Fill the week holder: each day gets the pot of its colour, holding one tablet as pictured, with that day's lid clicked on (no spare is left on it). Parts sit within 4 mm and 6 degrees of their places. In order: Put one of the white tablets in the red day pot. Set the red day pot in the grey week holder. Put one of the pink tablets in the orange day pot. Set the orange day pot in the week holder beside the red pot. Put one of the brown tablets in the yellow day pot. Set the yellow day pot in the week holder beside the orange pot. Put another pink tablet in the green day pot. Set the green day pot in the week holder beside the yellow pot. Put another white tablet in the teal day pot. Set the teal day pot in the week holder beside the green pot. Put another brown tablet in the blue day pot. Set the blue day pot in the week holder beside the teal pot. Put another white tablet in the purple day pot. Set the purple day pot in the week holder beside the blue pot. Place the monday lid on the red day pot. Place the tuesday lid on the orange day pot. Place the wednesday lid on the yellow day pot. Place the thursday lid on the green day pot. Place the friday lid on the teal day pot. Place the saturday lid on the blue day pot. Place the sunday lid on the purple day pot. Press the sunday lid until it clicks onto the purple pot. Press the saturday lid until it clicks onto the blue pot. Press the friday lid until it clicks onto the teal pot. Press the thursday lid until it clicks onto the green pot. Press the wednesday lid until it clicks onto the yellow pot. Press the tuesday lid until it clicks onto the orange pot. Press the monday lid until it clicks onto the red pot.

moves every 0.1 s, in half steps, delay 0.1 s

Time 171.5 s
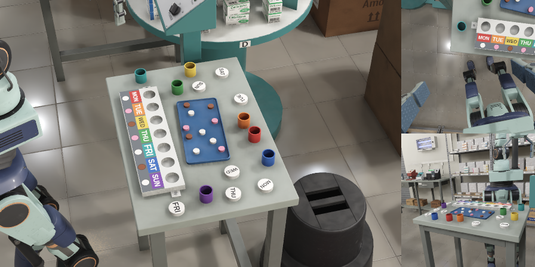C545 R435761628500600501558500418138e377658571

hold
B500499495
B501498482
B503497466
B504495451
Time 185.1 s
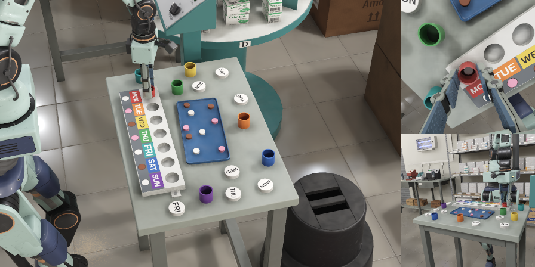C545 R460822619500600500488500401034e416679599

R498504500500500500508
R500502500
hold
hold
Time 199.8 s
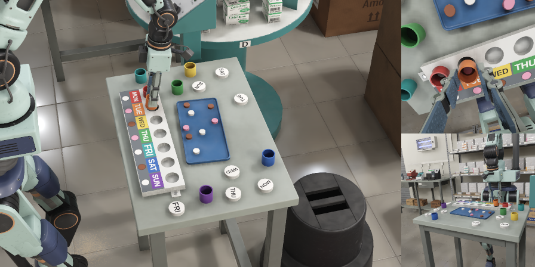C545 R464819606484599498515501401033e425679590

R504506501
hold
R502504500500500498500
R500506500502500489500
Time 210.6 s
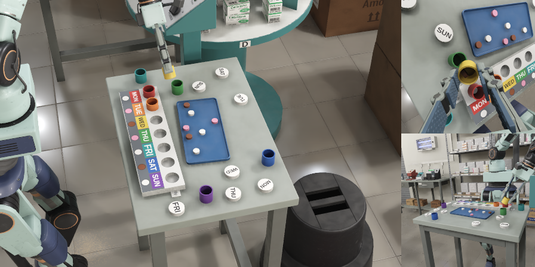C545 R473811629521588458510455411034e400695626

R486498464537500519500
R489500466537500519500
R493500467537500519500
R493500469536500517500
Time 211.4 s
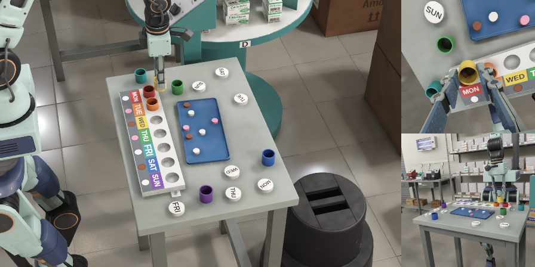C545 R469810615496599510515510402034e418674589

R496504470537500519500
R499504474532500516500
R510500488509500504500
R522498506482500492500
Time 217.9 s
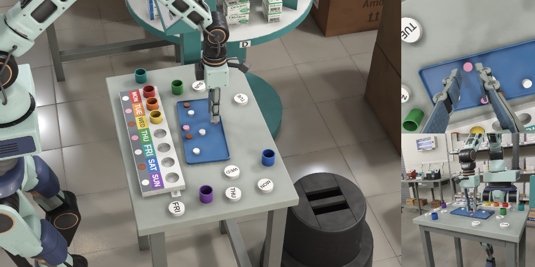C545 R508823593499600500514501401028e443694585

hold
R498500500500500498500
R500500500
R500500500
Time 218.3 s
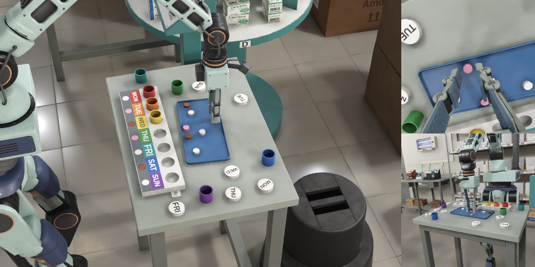C545 R508823593500600500514501401028e443694585

R502508500
R500518502
R500522502
R500520500
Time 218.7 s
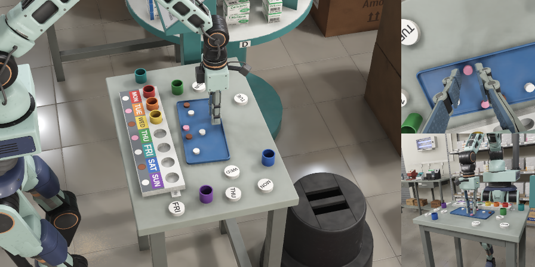C545 R508825593500600500514500401028e444695585

hold
R500504500
hold
R500500500500500500487
hold
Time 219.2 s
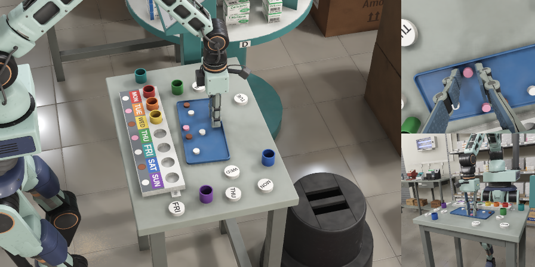C545 R508827593500600500514500401028e445697585

hold
hold
hold
hold
R493484508
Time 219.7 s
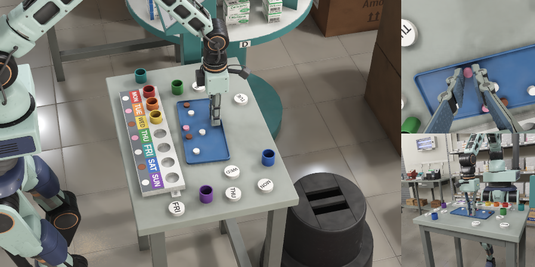C545 R508827593500600500514500401016e445697585

R484470520500502500500
R468462542500504500500
R455464559500506500500
R445470571
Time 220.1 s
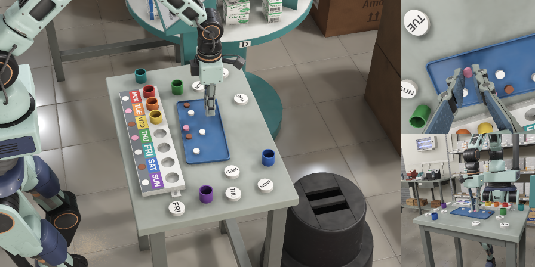C545 R503821599500600501513501401016e441692587

R442478574500504500500
R442486574500506500500
R442492574
R445500569500504500500
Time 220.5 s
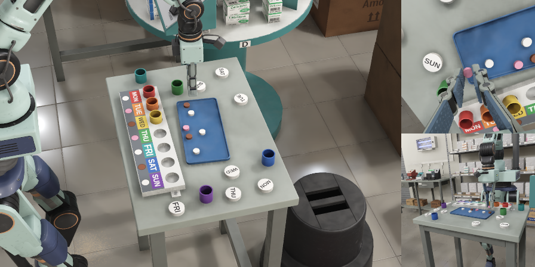C545 R491817614501600500509500400016e431686594

R450506564500504502500
R465512546500504502500
R479516527
R490512510
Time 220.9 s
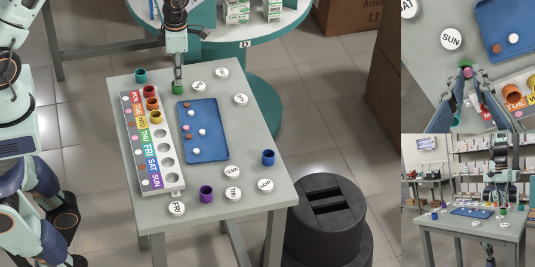C545 R481819626500600500506500400016e425686601

R496504503500500500500
hold
hold
R502500500500500500532
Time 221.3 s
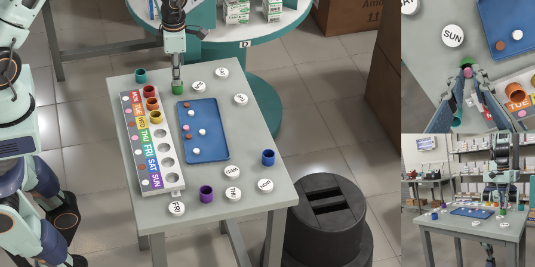C545 R480820627500600500506500400016e425686602

hold
hold
hold
hold
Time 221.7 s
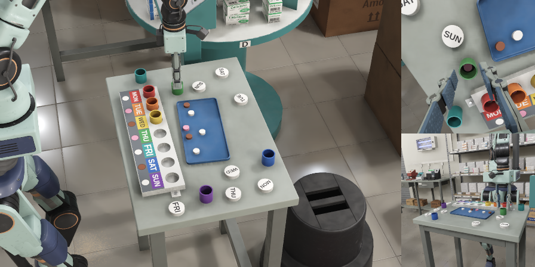C545 R481819627500600500506500400049e425686602

hold
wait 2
R500508500
R500518500
R500522500
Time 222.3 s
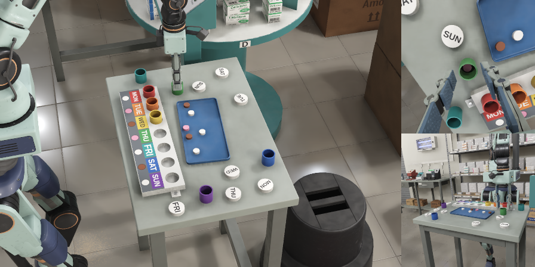C545 R481821627500600500506500400049e425687602

R500518500
R500510500
hold
hold
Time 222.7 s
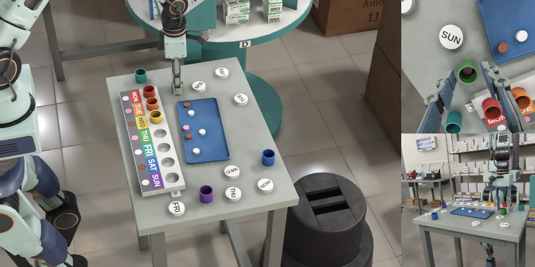C545 R481824627500600500506500400049e427689603

R500500500500500500479
hold
hold
hold
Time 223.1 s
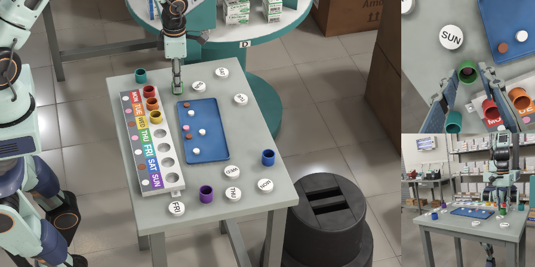C545 R481824627500600500506500400034e427689603

hold
hold
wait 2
R498486488500500502500
R494472473501502504500
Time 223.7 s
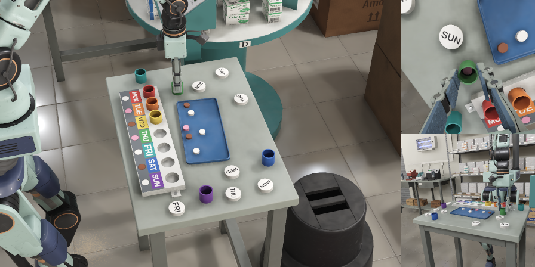C545 R481824627500600500506500400033e427689603

R487462448501504506500
R482462426499504506500
R482464414500504508500
R481470412498504511500
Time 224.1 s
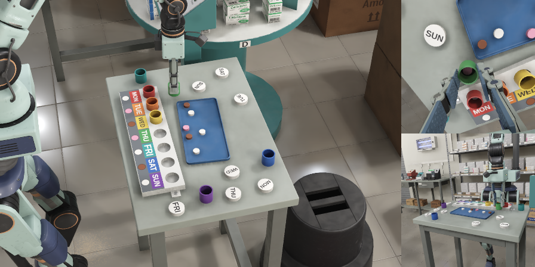C545 R478817617497600501504501400033e425682595

R481476412498504511500e492476463
R481480410500504508500
R479486408500504508500
R479496408498504509500
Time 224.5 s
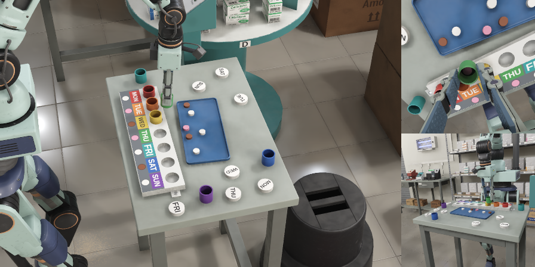C545 R475811597491600501501501400033e423676585

R484514422498504509500
R487530437499504506500
R492536463499502504500
R498532488
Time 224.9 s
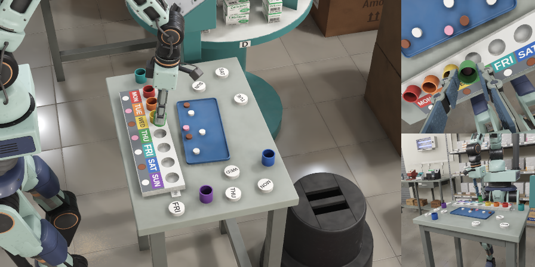C545 R471814580485599501498501400033e426676579

R500520500
hold
hold
hold
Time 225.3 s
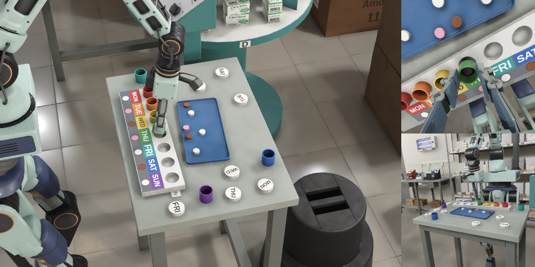C545 R471818579484599500498500400033e430678579

R500500500
R500502500
R502508498
R504510497
R504506499500500502500
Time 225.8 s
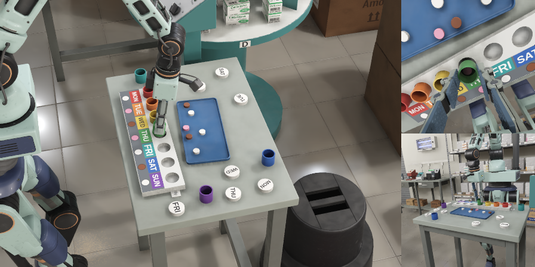C545 R471819578484599500498500400033e430678579

R504504501
R504504501
R500504500499500494500
R496506501499500486500
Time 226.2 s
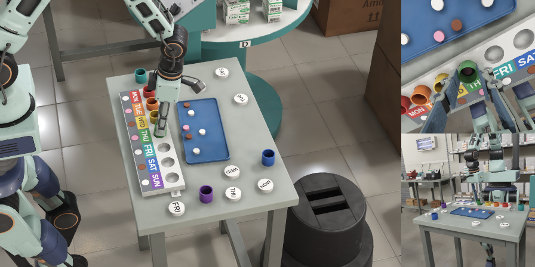C545 R472820578484599500498500400033e432680579

R492508502500500480500
R492512500500500480500
R494510499501500484500
R496504499500500492500
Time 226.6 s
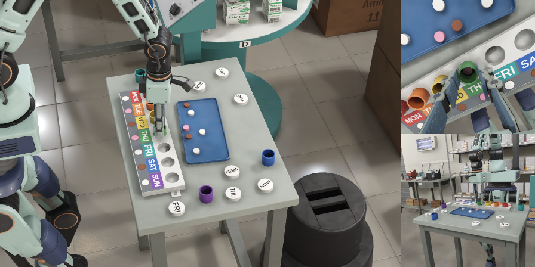C545 R470822578498600500498500400033e428677579

hold
hold
R502500500500500500510
R500500500500500500508
hold
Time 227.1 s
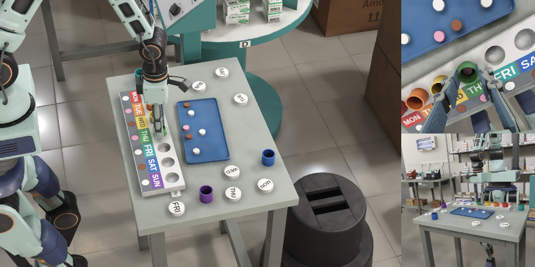C545 R470822578500600500498500400033e427676578

hold
hold
hold
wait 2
R502482502500502500500
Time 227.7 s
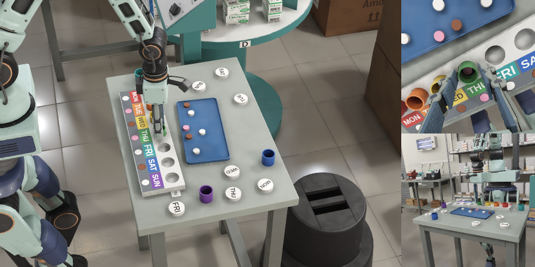C545 R470822578500600500498500400042e427676578

R506466507500506500500
R522462526500516500500
R544470546500530500488
R563486564498538500500
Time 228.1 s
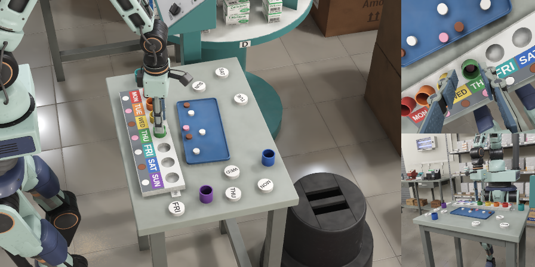C545 R472817580500600500492500400042e423674579

R568502571498542500500
R566518570500542498500
R558530563502538498500
R540536543500530498500
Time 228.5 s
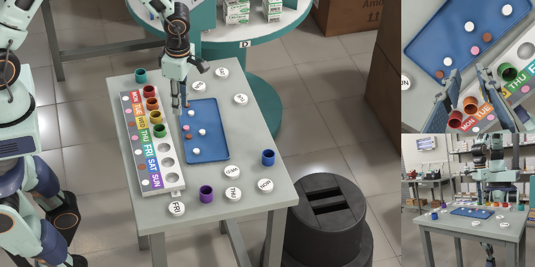C545 R486816595499600500462499407030e427681591

R521534520500520498500
R506520507502510498500
R502506502
hold
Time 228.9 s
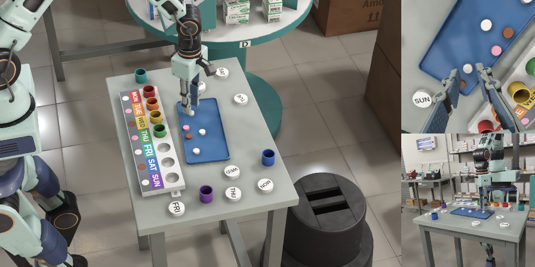C545 R491823601500600499448499415030e431688597

hold
R500508498
R500518498
R500522500
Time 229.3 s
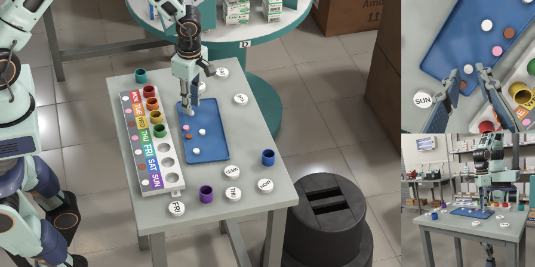C545 R491823601500600500448500415030e432689597

R500518500
R500510500
hold
hold
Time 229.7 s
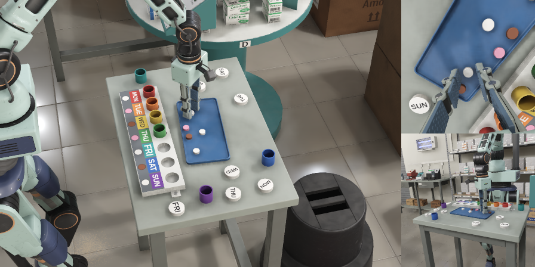C545 R491827601500600500448500415030e434691597

R500500500500500500485
hold
hold
hold
hold
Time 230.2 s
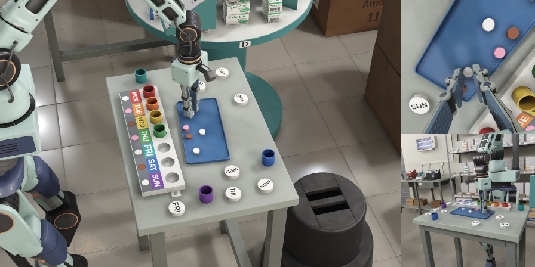C545 R491827601500600500448500415016e434691597

hold
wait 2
R496482503500498500500
R491464508500496500500
R471454529500494500500
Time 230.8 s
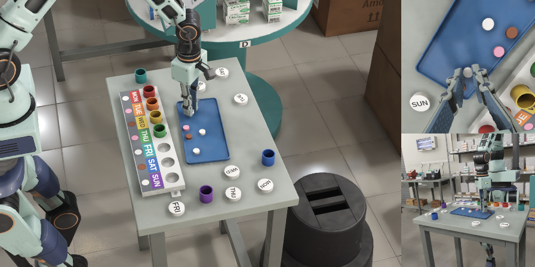C545 R491825602500600500449500414016e433690597

R451456551500490500500
R438466564500488500500
R433478569500488502500
R431488572500486502500
